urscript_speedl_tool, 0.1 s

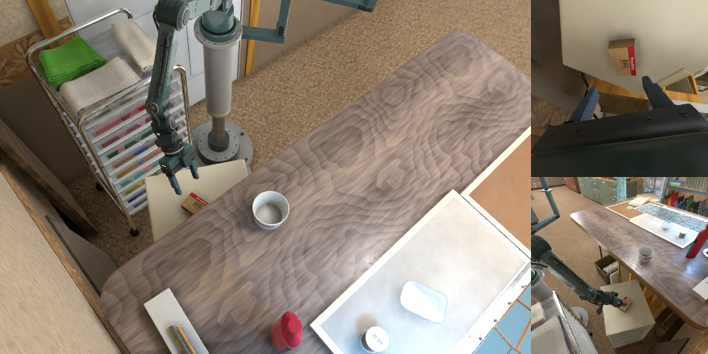R -134 1225 591, 29 84 -46, 54 25 80, 77. Camera 2032, 9 89 45, 100 -10 0

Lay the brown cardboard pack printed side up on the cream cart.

halt
